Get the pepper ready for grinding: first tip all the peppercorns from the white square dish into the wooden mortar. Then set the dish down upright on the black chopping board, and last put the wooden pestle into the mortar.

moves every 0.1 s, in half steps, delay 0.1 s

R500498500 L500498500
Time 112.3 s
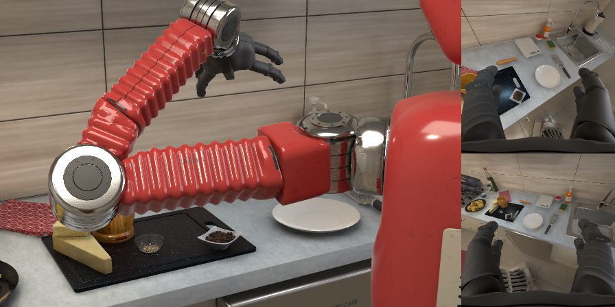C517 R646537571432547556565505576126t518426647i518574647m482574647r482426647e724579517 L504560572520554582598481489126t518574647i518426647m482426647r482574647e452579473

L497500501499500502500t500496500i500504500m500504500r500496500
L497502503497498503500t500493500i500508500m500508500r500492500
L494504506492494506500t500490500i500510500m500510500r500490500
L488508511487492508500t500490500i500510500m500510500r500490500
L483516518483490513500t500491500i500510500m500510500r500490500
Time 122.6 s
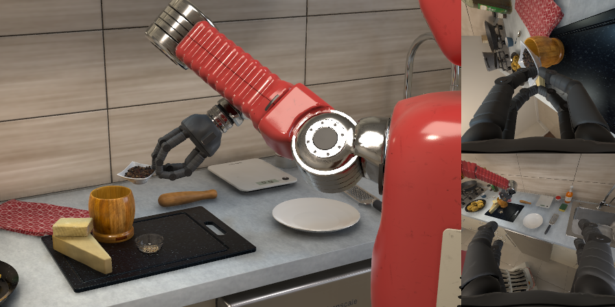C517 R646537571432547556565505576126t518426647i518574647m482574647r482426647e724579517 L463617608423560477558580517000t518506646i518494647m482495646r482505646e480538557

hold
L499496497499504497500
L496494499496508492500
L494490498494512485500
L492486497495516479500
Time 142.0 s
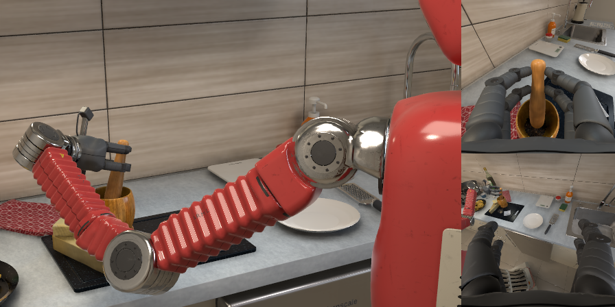C517 R646537571432547556565505576126t518426647i518574647m482574647r482426647e724579517 L440613612549533581585501448017t519516646i518483646m482482646r482518646e465625511

L501522503495500502500
L502514501
L500508500497500501500
hold
hold
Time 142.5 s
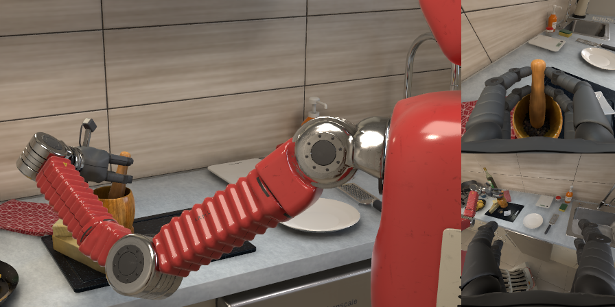C517 R646537571432547556565505576126t518426647i518574647m482574647r482426647e724579517 L441619613548536580585501448017t519516646i518483646m482482646r482518646e466626511

L501498498
hold
hold
hold
Lt500487494i500519492m500520492r500480491
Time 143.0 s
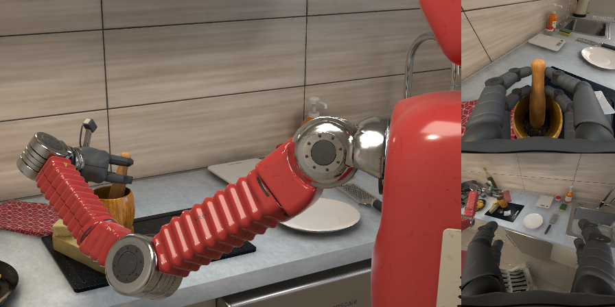C517 R646537571432547556565505576126t518426647i518574647m482574647r482426647e724579517 L441619613548536580585501448017t519516646i518483646m482482646r482518646e466626511

Lt500494498i500509497m500509497r500491497
Lt500501500i500500501m500500501r500500501
Li500499500m500499500r500501500
hold
Lt500501500i500500499m500500499r500500499
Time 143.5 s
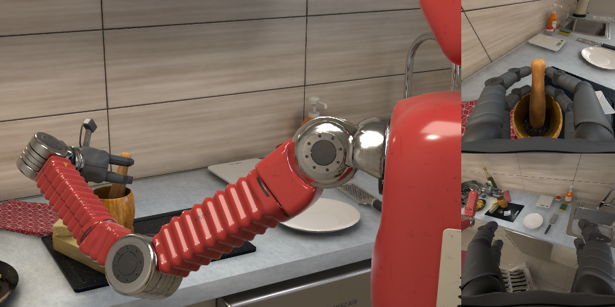C517 R646537571432547556565505576126t518426647i518574647m482574647r482426647e724579517 L441619613548536580585501448021t519518646i518481647m482480647r482520647e466626511

Lt500502500i500499500m500499500r500501500
Lt500506500i500494500m500494500r500505500
Lt500509500i500490500m500490500r500510500
Lt500511500i500488500m500488500r500512500
Lt500510500i500490500m500491500r500510500
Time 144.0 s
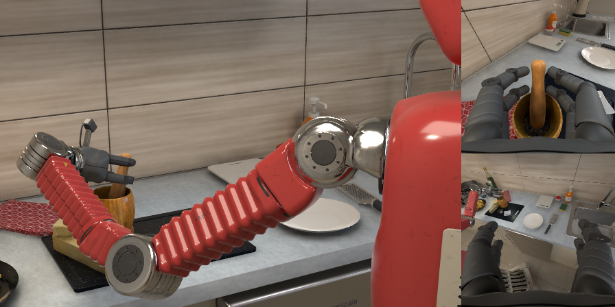C517 R646537571432547556565505576126t518426647i518574647m482574647r482426647e724579517 L441619613548536580585501448031t519524646i518476647m482475646r482524647e466626511

hold
hold
Lr500501500
Lm500499500
L498496495
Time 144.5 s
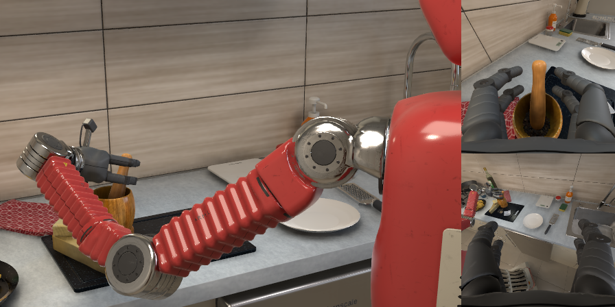C517 R646537571432547556565505576126t518426647i518574647m482574647r482426647e724579517 L441619613548536580585501448051t519534646i518467647m482467646r482534647e466626511

L493492489
L488484481
L483476471
L480464466495500502500
L480454466489500507500
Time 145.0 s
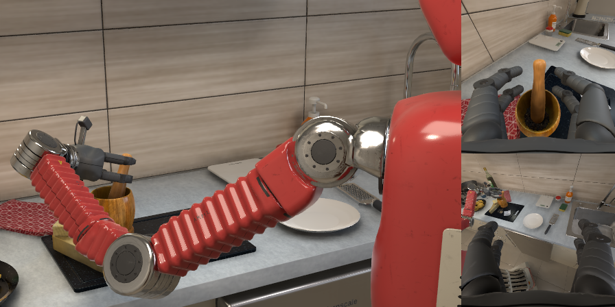C517 R646537571432547556565505576126t518426647i518574647m482574647r482426647e724579517 L438616608548537580585501448051t519534646i518467647m482466646r482534647e464624509

L483442471483500511500
L487436476478500514500
L488428479473500516500
L489430482471500516500
L491434484473500516500
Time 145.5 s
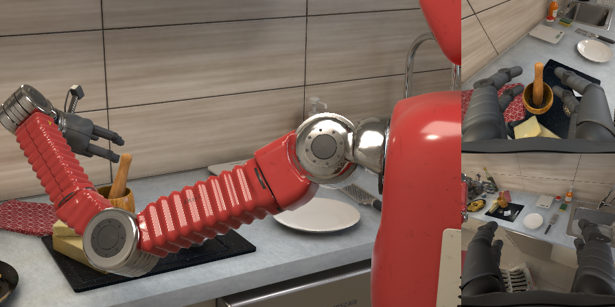C517 R646537571432547556565505576126t518426647i518574647m482574647r482426647e724579517 L434600601543556571585501448051t519534646i518467647m482466646r482534647e455608509

L492438487476500515500
L495454490482500511500
L496466494487500508500
L497484497
hold
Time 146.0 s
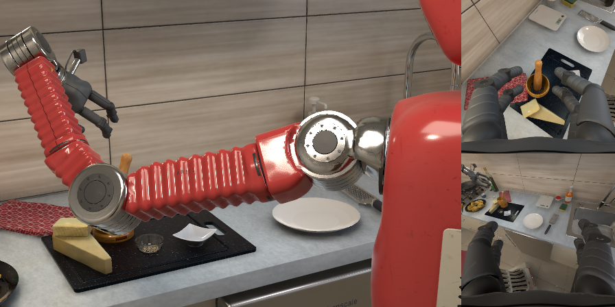C517 R646537571432547556565505576126t518426647i518574647m482574647r482426647e724579517 L432589598536572559585501448051t519534646i518467647m482466646r482534647e452596513

hold
hold
L501496498
hold
hold
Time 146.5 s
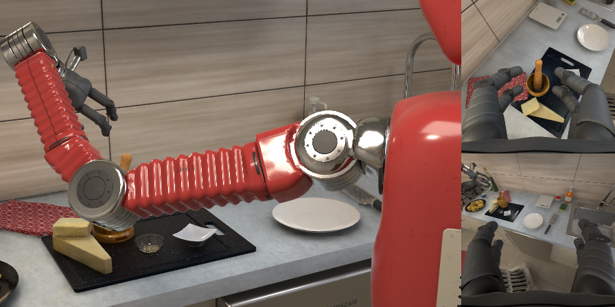C517 R646537571432547556565505576126t518426647i518574647m482574647r482426647e724579517 L432588598536572559585501448051t519534646i518467647m482466646r482534647e452596513

hold
hold
hold
hold
hold
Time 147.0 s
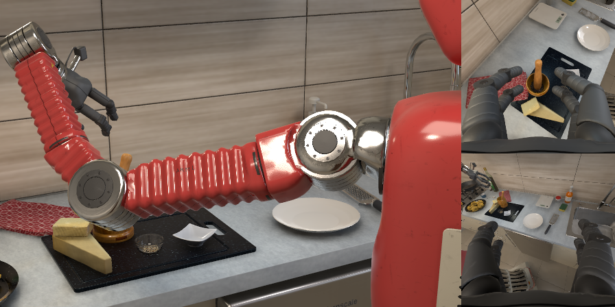C517 R646537571432547556565505576126t518426647i518574647m482574647r482426647e724579517 L432588598536572560585501448051t519534646i518467647m482466646r482534647e452596513

hold
hold
hold
hold
hold
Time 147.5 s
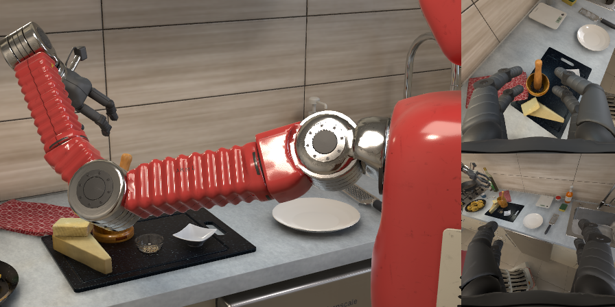C517 R646537571432547556565505576126t518426647i518574647m482574647r482426647e724579517 L432589598536572560585501448051t519534646i518467647m482466646r482534647e452596513

done
